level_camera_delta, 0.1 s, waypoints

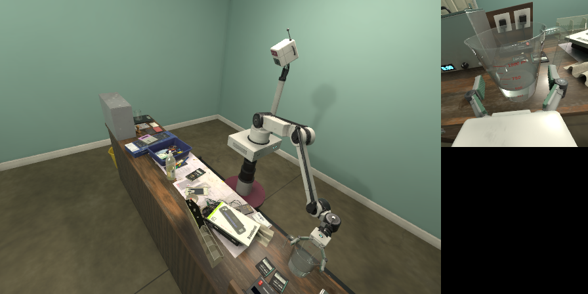R 480 837 444, -75 22 -63, -64 0 77, 126. Base. Camera 902, 6 53 84, 99 -10 0

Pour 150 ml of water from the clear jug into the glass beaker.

R476506480500499500500 B500500500
